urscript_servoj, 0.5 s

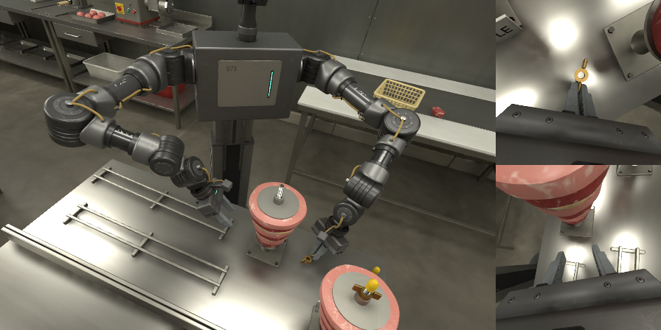R joints 91 41 -110 120 -37 -9 -92, 473 -111 149, 15 55 -82, 96 -27 0, 50. L joints 83 27 -112 82 -47 3 -109, 585 166 36, 9 -30 -95, -96 -27 0, 5. Torso joints 854. Base. Camera 1002 -220 841, -72 21 -66, 20 98 9
servoj([1.5910, 0.7098, -1.9230, 2.1009, -0.6474, -0.1625, -1.6041]) # right
rq_move(139) # right
servoj([1.4559, 0.4750, -1.9494, 1.4387, -0.8282, 0.0521, -1.8954]) # left
rq_move(244) # left
set_torso([0.854])
set_base([0.000, 0.000, 0.0000])

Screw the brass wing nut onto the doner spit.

servoj([1.5909, 0.7108, -1.9231, 2.1013, -0.6471, -0.1625, -1.6049]) # right
servoj([1.6034, 0.6073, -1.8422, 1.7932, -1.0036, -0.0730, -1.4615]) # left
rq_move(255) # left
set_base([0.000, 0.000, -0.0001])
